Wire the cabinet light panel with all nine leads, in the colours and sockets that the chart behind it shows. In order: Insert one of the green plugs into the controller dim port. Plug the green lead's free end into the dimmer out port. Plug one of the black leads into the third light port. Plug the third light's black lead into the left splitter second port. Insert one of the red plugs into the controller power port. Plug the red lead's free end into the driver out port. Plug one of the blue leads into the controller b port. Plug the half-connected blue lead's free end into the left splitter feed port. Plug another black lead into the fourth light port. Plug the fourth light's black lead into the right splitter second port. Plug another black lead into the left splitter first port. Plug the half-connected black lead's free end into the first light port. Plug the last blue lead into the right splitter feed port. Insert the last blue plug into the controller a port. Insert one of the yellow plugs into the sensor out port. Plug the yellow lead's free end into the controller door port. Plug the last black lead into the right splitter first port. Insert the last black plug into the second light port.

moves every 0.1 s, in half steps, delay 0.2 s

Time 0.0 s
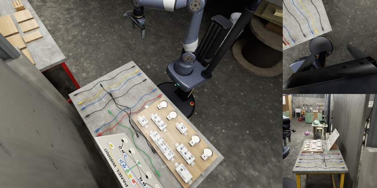C560 R496678480500600500446500584110e575604453

hold
B500505503
B500519509
R502498496 B499534516
B499543520
B499543521
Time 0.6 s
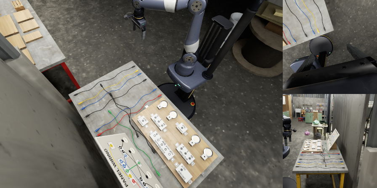C560 R498679474500600499444501583110e577604450

B499533516
B499515508
hold
hold
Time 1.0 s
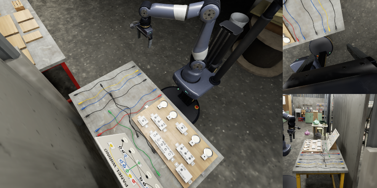C560 R507678453500600500440500580110e587604434

hold
hold
hold
hold
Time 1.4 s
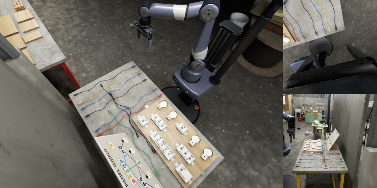C560 R506678455500600500440500580110e587604434

hold
R502506476499502498460
R505514449500506496460
R509522422499512494460
R510526405497516490460
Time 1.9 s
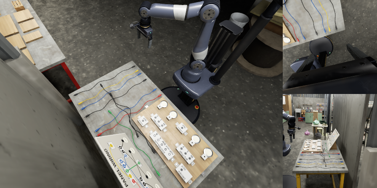C560 R506679453501600499441501580108e587604433

R513530389496518489460
R513534380497522486460
R512536376495524482461
R512536376494526481500
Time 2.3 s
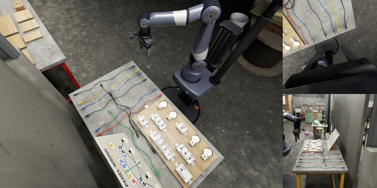C560 R508684433507600498450505586072e587604430

R512534376494530481500
R512534376494530481500
R513534373494532481500
R513534378493534479500
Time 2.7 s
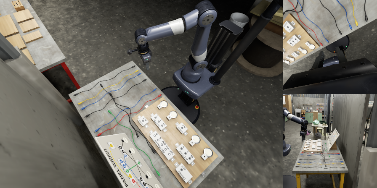C560 R511692406519598492469513594036e579607425

R512534376492534477500
R510534375492534477500
R511534377493536479500
R513534378493536479500
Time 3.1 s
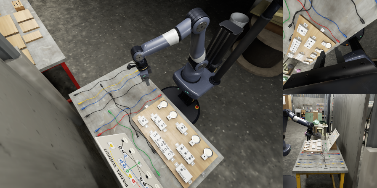C560 R514700378532593482496520598033e569611416

R512534376492538477500
R511534374492538477500
R511532377492536477500
R511532377492536477500
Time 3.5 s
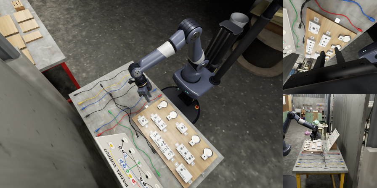C560 R517708351540586469525522594033e560618405

R510534375492536477500
R511534377493534479500
R511534374493534479500
R510534375493534479500
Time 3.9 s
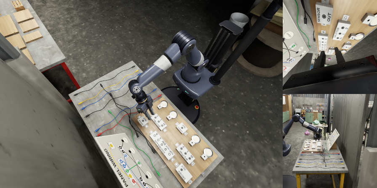C560 R520715324544577454552519583033e554627394

R510534375492534482500
R510532375493532483500
R511532377493528483500
R511534377493526483500
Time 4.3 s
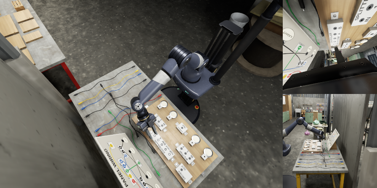C560 R523723297543568441574512567033e551638381

R511538381495524487500
R511540386496522489500
R511544402495518491500
R510544421496514493500
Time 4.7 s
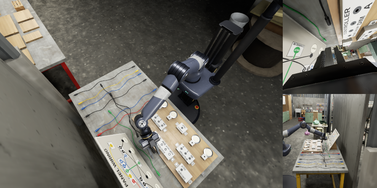C560 R525730273539562432585505553033e551654367

R507538452495508496500
R507532475497504499500
R502520492
hold
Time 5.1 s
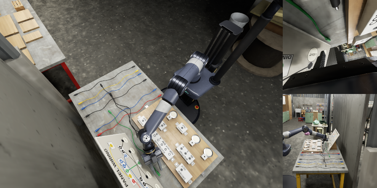C560 R529741253535558426590499543033e553670358

R498500501
hold
hold
hold
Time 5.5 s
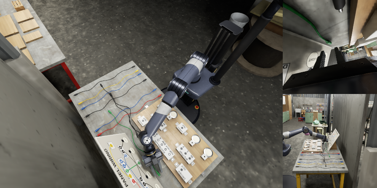C560 R529744251535558426591500542033e553673357

hold
hold
R501496506
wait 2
R499496503
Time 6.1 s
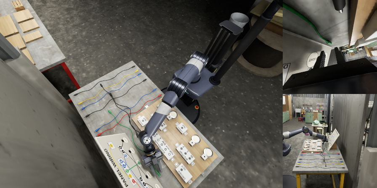C560 R529744251535558426591500542033e553672357

hold
R501498502500500500492
R508514498
R514528497
R512530498
R505524502497502499500
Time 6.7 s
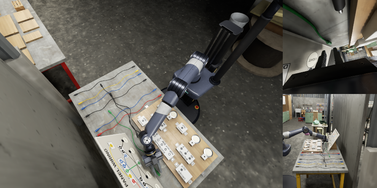C560 R530745251534558426591500542025e553673357

R501514502
R499510503500500500500
hold
hold
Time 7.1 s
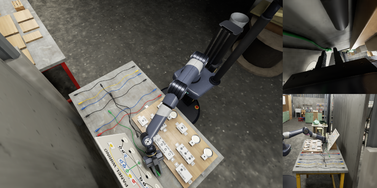C560 R531751251534557425591500541025e553676356

hold
R499498503500500500475
hold
hold
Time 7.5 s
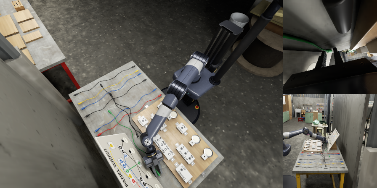C560 R531751251534557426591500542025e553677356

hold
hold
hold
hold
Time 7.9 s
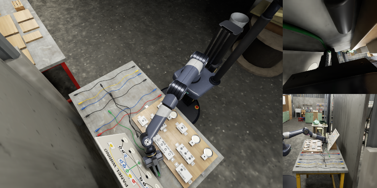C560 R531751251534557426591500542011e553677356

hold
R501472506499498503500
R502448512501494506500
R508444526509484520500
R512456537513474536500
R514464545516466544500
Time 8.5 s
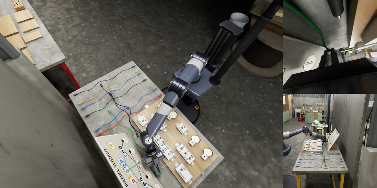C560 R531745252534560427589503545011e554672357

R514470549519462549500
R513476548519462549500
R514478545520462551500
R513480543520462551500
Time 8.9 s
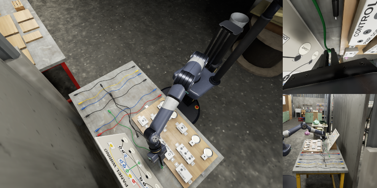C560 R534738261527578444570524567011e559658359

R511480540519462549500
R512480541519460549500
R512482541519462549500
R512482541520462551500
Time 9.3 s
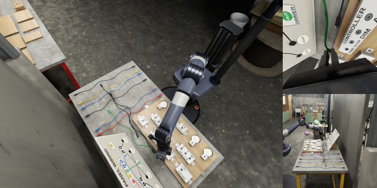C560 R537734270509592461536533587011e567646361

R510482542520462551500
R511482544517462550500
R510482547517462550500
R512482553520462551500
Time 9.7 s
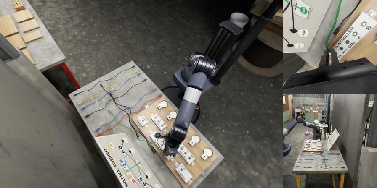C560 R539730278483595473497527596011e577637364

R508486555519464549500
R497504552514470540500
R487524542510478529500
R482532522507488517500
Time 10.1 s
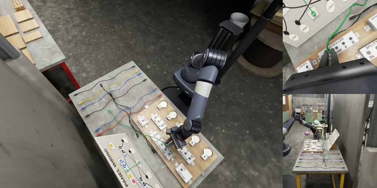C560 R541727289456587476464507593011e586628369

R483528503
R487520498
R495508498
R498502501
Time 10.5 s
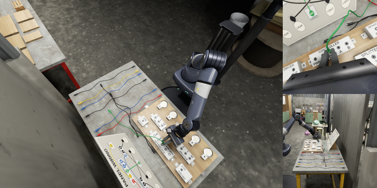C560 R538734293449583476456499590011e586629368

R499500503
hold
hold
hold
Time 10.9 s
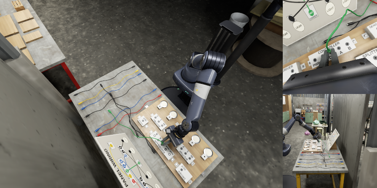C560 R537735292449583476457499590011e586630367

R501504502
R503510501
R502512499
R500510500
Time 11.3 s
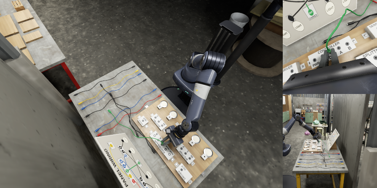C560 R537736292449583476457499590011e586630367

R499514503
R499520503
R498524504
R497524502
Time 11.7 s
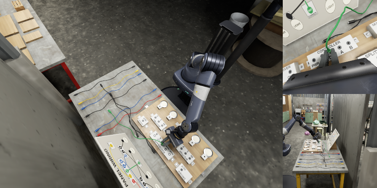C560 R538738292449583476456499590011e585631366

R497528502
R497530502
hold
hold
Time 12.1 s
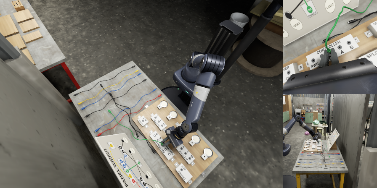C560 R538739292448582475457499590011e585632365

R498518504
R500506504
R500504504
hold
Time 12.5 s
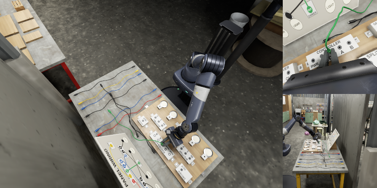C560 R538740292448582475457499590011e585632365

hold
R500508504
R499512507
R498520505
R498526504
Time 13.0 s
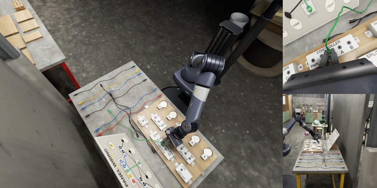C560 R538740292448582476456499590011e585632365

R498532504
R495534503
hold
R495524503
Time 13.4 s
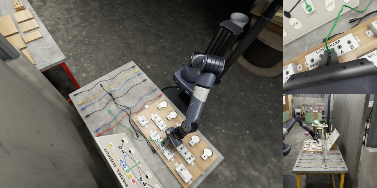C560 R538741292448582475456499590011e585633364

R498512504
R500500504
R500496504
hold
hold
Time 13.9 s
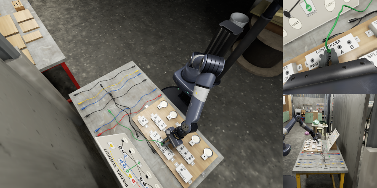C560 R538741292448582476456499590011e585633365

R499496503500500500511
hold
hold
hold
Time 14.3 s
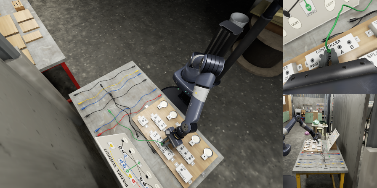C560 R538741292449583476456499590011e585632365

hold
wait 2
R511478507
R519452512502498499500
R519422517508492498500
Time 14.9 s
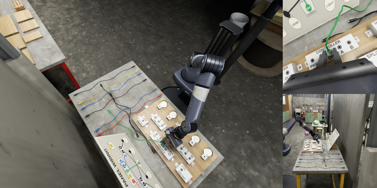C560 R538740292449583476456499590022e585632365

R505412525519484496500
R466422538528476496500
R426444551536470494509
R400466559543466492500
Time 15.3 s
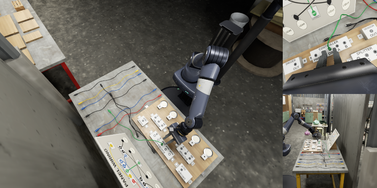C560 R540726295451585478451494587022e588624373

R395482562548462491500
R398494563551458492500
R403498560551458492500
R404498559551458492500
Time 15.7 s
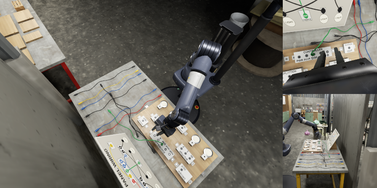C560 R524718305459591492433476571031e578624377

R406498558549458493500
R411498555549458493500
R410498553551458492500
R410498553549460493500
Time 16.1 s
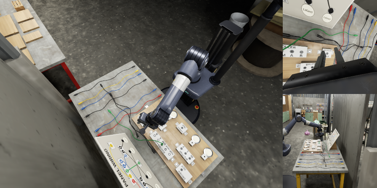C560 R501718319464592517413461530031e567632374

R408498557549458493500
R407500559549458493500
R404504559549460493500
R400514559549460493500
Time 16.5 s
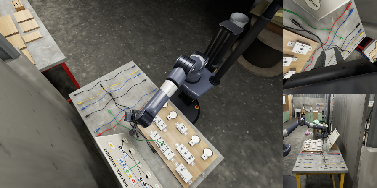C560 R483717329462585536408462492031e556644371

R400526559549460493500
R415554553544462493500
R432580543540466493500
R454586528530474497500
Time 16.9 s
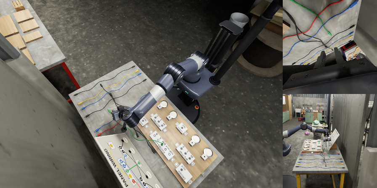C560 R460721343452570553416481450031e545658370

R469580522522480499500
R479562516512488500500
R489542513
R495520507
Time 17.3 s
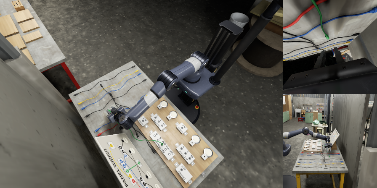C560 R449736350444559558427498432031e539673370

R498508504
hold
hold
hold
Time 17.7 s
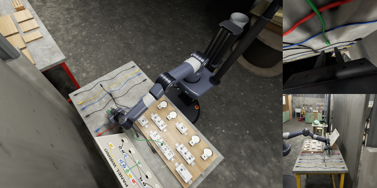C560 R446744352442557558429500430031e538677370

hold
hold
R503498501
hold
R503500501
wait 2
R497512506500500500492
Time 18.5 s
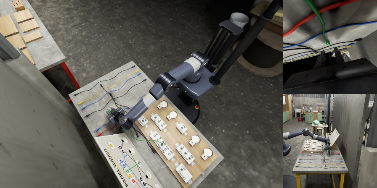C560 R446745352442557558429500430031e538677370

R492524509
R493528508
R498522505
R501516502
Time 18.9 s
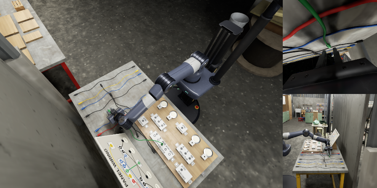C560 R445748352442557558429500430023e537679370

R501510502
hold
R501502502499498498500
R501502502499498498477
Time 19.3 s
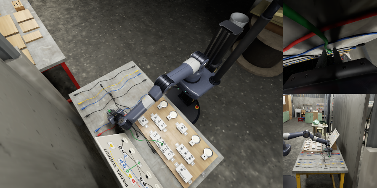C560 R445751353442557559429500430023e537682370

hold
hold
hold
hold
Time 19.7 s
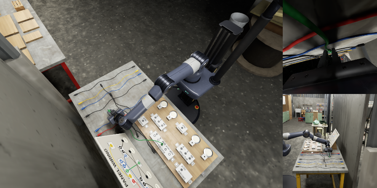C560 R445751353442557558429500429015e537682370

hold
R502476503
R505446502498500501500
R513416499491502508500
R523402496482504513500
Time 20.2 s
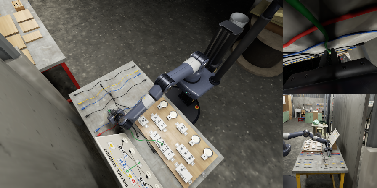C560 R445748353442557558430500429011e537680370

R536388495473504517500
R549386493467506519500
R568398489462508519500
R588416485458510519500
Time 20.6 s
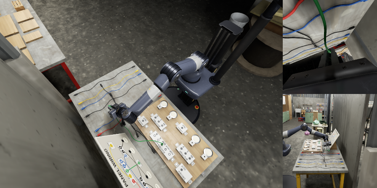C560 R451727351437559550429482432011e543658373

R608440480454510519500
R617462480452512516500
R625480477447514512500
R627492477443516509500
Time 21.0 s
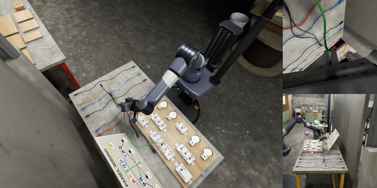C560 R468712348431563537429455445011e559632380

R629498476441518506500
R627500477439520502500
R629502476439522498500
R626502475440522492500
